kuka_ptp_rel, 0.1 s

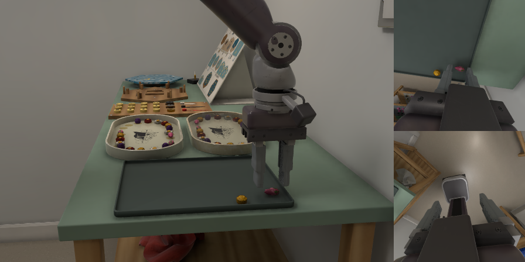R joints -17 14 14 128 0 23 17, 333 -106 234, 0 0 -100, 0 -100 0, 94. L joints 25 71 25 37 0 47 98, 539 417 36, 1 1 -100, 84 54 1, 33. Torso joints 813. Base. Camera 708 -193 304, -43 86 -28, 89 45 -1

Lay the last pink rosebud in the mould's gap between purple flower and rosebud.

L: PTP_REL {A1 -0.01, A2 0.41, A3 -0.18, A4 -0.23, A5 0.00, A6 0.00, A7 0.01}
